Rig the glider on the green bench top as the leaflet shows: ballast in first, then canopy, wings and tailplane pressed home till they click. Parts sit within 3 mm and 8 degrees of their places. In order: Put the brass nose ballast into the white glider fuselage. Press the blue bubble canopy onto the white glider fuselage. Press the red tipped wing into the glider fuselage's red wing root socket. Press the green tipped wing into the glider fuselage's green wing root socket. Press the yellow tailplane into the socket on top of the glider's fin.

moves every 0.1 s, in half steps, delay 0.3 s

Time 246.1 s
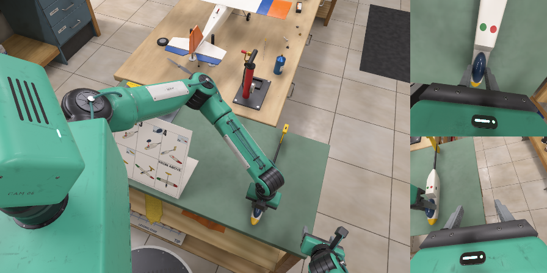C553 R594734329527570566592500461075e551635227 L551756359501600500592499460030e491668423

hold
hold
L498500499502500501500
hold
hold
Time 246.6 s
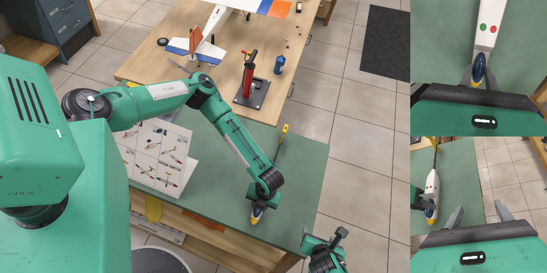C553 R594734330527570566592500461075e551635227 L551756359500600500592499460030e491667424

L498500496
L499502494501500498516
hold
hold
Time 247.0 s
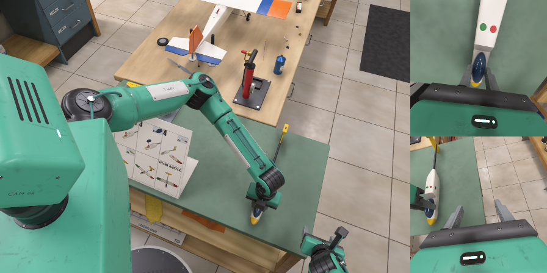C553 R594734329527570566592500461075e551635227 L551756359500600500592500460030e492667423

hold
hold
R495502497
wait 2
L497480498
L494460501
L486450517
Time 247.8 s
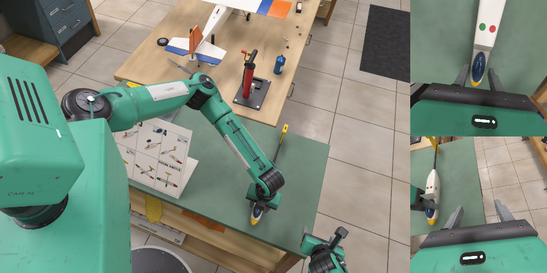C553 R594734329527570566592500461075e551635227 L551756359501600501592500460046e492668423

L472454539
R495502497 L452464569499488502500
L438476591499474502506
L431488603500458500500e408472571
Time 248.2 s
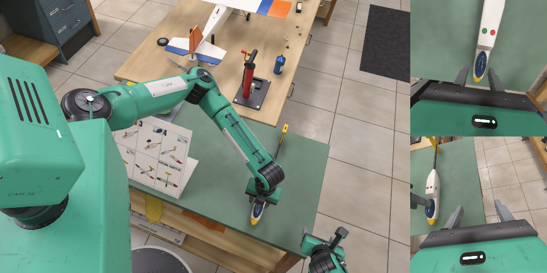C553 R594734329527570566592500462075e551635227 L549748362501600501592500460046e490664426

L428492606500444500506e404468566
L428496606500432500500
L427498605500426500506
L422498605501422503500
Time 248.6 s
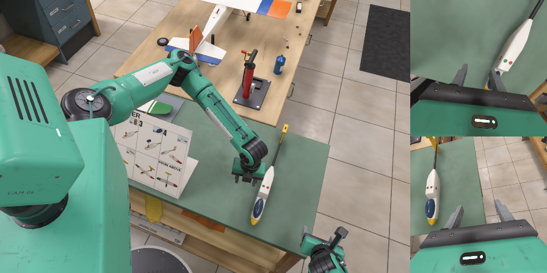C553 R593734330527570566592500462075e551635226 L536743382501600500598499482059e475658441

L422498602501422503506
L418498597502422501500
L413498594500422500506
L407498587500428500500
